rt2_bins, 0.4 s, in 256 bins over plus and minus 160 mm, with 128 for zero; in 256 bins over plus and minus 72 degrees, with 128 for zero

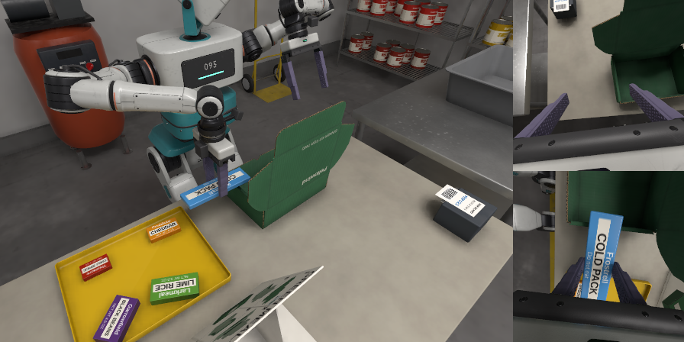R 447 -198 139, 0 -2 -100, 100 -4 0, 57. L 394 227 279, 46 0 -89, 0 -100 0, 128. Base. Camera 999 -524 734, -58 49 -65, 64 76 1

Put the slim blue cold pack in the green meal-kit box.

0 136 214 128 128 128 130 160 128 128 128 128 128 128 0 128 128 128
